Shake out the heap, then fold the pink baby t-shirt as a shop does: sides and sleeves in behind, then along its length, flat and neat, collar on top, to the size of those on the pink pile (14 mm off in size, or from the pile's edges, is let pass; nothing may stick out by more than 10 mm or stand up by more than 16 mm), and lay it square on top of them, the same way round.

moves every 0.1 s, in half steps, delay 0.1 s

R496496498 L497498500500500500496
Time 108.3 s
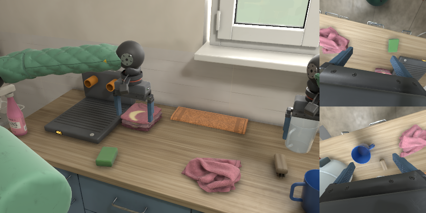C528 R602625428500600500409500541110e615594304 L476628472500600500409500541110e351591483

R496496498 L510498502500504500500
L531500504500508500490
L556502508500516500500
L579506512500522500493e589508516
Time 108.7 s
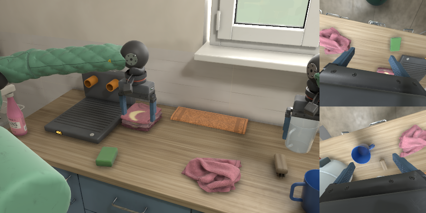C528 R602625427500600500409500541110e615594304 L480628473500600500411500545100e354591483

L590512515501526499500e597508514
L590516515501526499493e599514512
L586520513501526499500e594520511
L580524513501526499493e590524509
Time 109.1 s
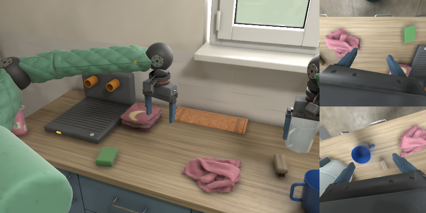C528 R602625428500600500409500541110e615594304 L500631476499600500421500561086e372592486

L577530513501528499500e589528508
L576532512499528499493e583528505
L575536510499526499500e585534503
L570538509501526499493
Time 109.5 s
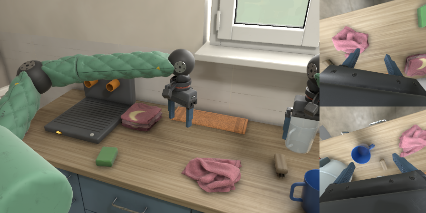C528 R602625428500600500409500541110e615593304 L517638479500600499435500576072e389596487

L565538508501528499500
L563540510501528499493
L562544508501526499500
L558544507501526499492
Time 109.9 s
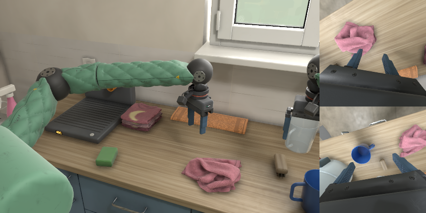C528 R602625428500600500409500541110e615593304 L532648482499600500451500587058e404602487

L555544506501526499500
L554550505501526499492
L548556505501524499500e558542492
L542566505501522499496e556544492
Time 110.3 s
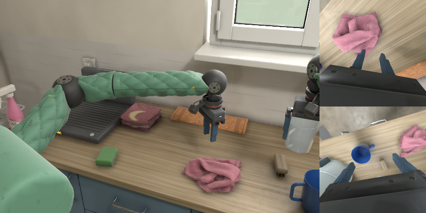C528 R602625428500600500409500541110e615593304 L544658483500600500468500595042e416609486

L535564503499520499500e548544493
L524550502500514500500e538540494
L514528501501508499500e528530495
L504510499e520516495
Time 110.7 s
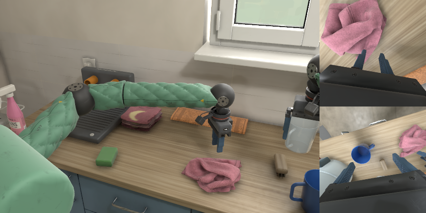C528 R602625428500600500409500541110e615593304 L551671484500600500481500598038e423616485

Le513510496
hold
hold
hold
hold
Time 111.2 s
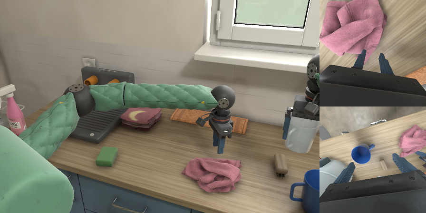C528 R602625428500600500409500541110e615593304 L552672484500600500481500598038e424617485

L496494498
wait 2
L496496498
hold
L496500498
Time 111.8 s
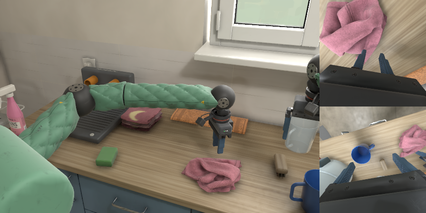C528 R602625428500600500409500541110e615593304 L551671484500600500481500598038e424617485

L497508500
L497518500
L499532499
L499540499
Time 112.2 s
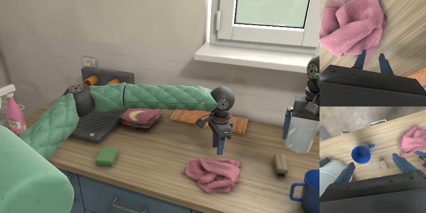C528 R602625428500600500409500541110e615593304 L551674484500600500481500598038e424618486

L497544500
L496542498
L496534498
L499522499
